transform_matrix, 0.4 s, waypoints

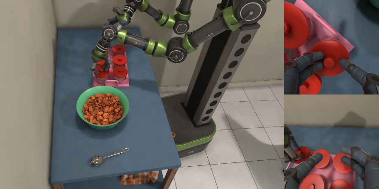R 559 -213 1001, 77 1 -64, 0 -100 -1, 35, tips 0 -27 145, 12 26 146, -12 26 147. L 641 -53 869, -6 -5 -100, 94 35 -7, 31, tips 0 24 144, 12 -24 146, -12 -24 146. Base. Camera 886 945 1839, -31 -59 -75, -93 35 11
right matrix: 0.642 0.002 0.766 0.559 -0.003 -1.000 0.005 -0.213 0.766 -0.006 -0.642 1.001; gripper: 0.035; thumb: 0.000 -0.027 0.145; index: 0.012 0.026 0.146; middle: -0.012 0.026 0.147
left matrix: -0.348 0.935 -0.059 0.641 0.937 0.346 -0.047 -0.053 -0.024 -0.072 -0.997 0.869; gripper: 0.031; thumb: 0.000 0.024 0.144; index: 0.012 -0.024 0.146; middle: -0.012 -0.024 0.146
base: 0.000 0.000 0.000

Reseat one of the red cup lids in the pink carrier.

right matrix: 0.643 0.002 0.766 0.559 -0.002 -1.000 0.004 -0.213 0.766 -0.004 -0.643 1.001; gripper: 0.036; thumb: 0.000 -0.027 0.146; index: 0.012 0.026 0.147
left matrix: -0.349 0.935 -0.061 0.640 0.937 0.346 -0.046 -0.052 -0.022 -0.073 -0.997 0.868; gripper: 0.045; thumb: 0.000 0.031 0.147; index: 0.012 -0.028 0.146; middle: -0.012 -0.033 0.148
